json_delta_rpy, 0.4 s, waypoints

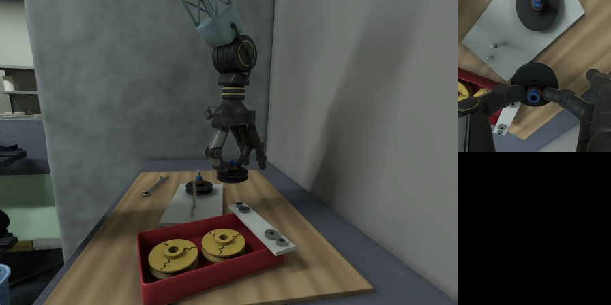R 731 178 137, 1 0 -100, 79 61 1, 25, tips 0 -26 159, 30 94 176, 0 23 160, -30 96 176. Camera 629 -373 299, 16 96 -21, 99 -16 2

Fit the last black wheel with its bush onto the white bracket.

{"arm": {"position": {"x": -66.8, "y": -3.7, "z": 9.5}, "rotation": {"roll": -0.2, "pitch": 0.8, "yaw": -12.2}, "grip": 0.07, "thumb": {"thumb_x": 0.0, "thumb_y": 9.8, "thumb_z": -5.4}, "index": {"index_x": 0.0, "index_y": 0.1, "index_z": -0.1}, "middle": {"middle_x": 0.0, "middle_y": -15.9, "middle_z": -7.9}, "ring": {"ring_x": 0.0, "ring_y": -0.4, "ring_z": 0.2}}}
